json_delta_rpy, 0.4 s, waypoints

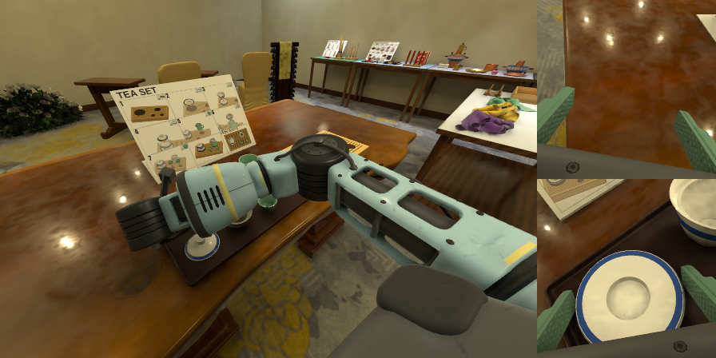R 668 -47 784, 74 -26 -62, -33 -94 0, 110. L 557 349 936, 79 -13 -60, -20 -98 -4, 105. Base. Head -33 38. Camera 233 -47 1164, 66 -43 -61, -55 -84 0

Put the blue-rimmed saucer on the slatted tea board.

{"right": {"position": {"x": 0.0, "y": 0.1, "z": 0.0}, "grip": 0.78}, "left": {"position": {"x": 0.1, "y": 0.0, "z": 0.1}}, "base": {"forward": 0.1, "left": -0.1, "turn_left": 0.0}}
